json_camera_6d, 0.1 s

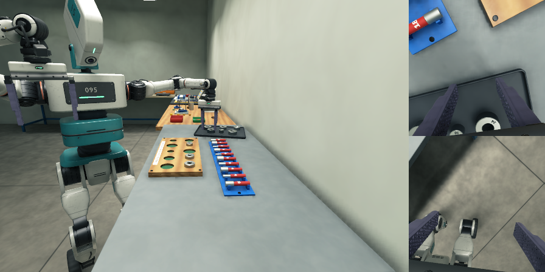R -486 -55 643, -2 96 29, -81 15 -56, 128. L 28 -49 1242, -2 96 28, -97 -9 24, 64. Base. Camera 367, 2 -96 -29
{"right": {"position": [-0.486, -0.055, 0.643], "rotation": [0.581, 0.244, -0.776, -0.814, 0.151, -0.561], "gripper": 0.128}, "left": {"position": [0.028, -0.049, 1.242], "rotation": [-0.250, 0.267, -0.931, -0.968, -0.086, 0.235], "gripper": 0.064}, "base": [0.000, 0.000, 0.000]}

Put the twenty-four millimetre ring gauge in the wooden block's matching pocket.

{"right": {"position": [-0.486, -0.055, 0.643], "rotation": [0.581, 0.244, -0.777, -0.814, 0.150, -0.562], "gripper": 0.128}, "left": {"position": [0.037, -0.063, 1.291], "rotation": [-0.249, 0.272, -0.929, -0.968, -0.086, 0.234], "gripper": 0.064}, "base": [0.000, 0.000, 0.000]}
